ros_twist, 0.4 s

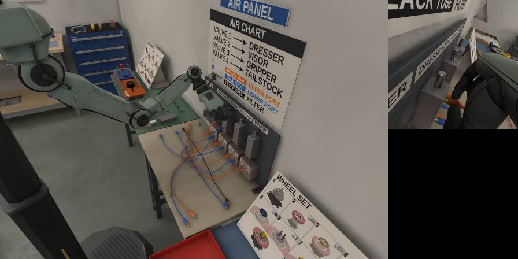R 700 -270 228, 20 -27 -94, -40 -90 17, 1, tips 20 41 128, 24 70 131, 8 54 76, -13 52 68. Base. Camera -123 -789 889, 61 52 -60, 65 -76 1

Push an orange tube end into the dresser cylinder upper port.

twist: {linear: {x: 0.001, y: 0.000, z: 0.001}, angular: {x: 0.00, y: 0.00, z: 0.00}}
gripper: {position: 0.014}
thumb: {thumb_x: 0.002, thumb_y: -0.020, thumb_z: 0.002}
index: {index_x: -0.004, index_y: 0.027, index_z: -0.001}
middle: {middle_x: 0.000, middle_y: -0.006, middle_z: 0.028}
ring: {ring_x: 0.000, ring_y: -0.009, ring_z: 0.025}
cmd_vel: {linear: {x: 0.000, y: 0.000}, angular: {z: 0.000}}
